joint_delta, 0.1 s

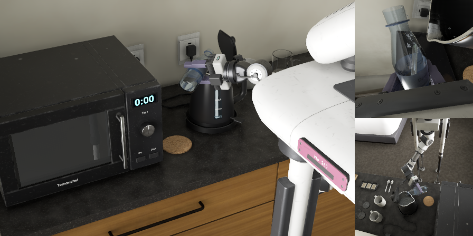R joints 47 43 -38 118 -115 67 62, 823 37 242, 73 65 -19, 5 -34 -94, 53. Torso joints 632. Camera -621 772 1096, 76 -36 -53, -44 -90 -1

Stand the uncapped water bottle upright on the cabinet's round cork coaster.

R514499482505479495421495
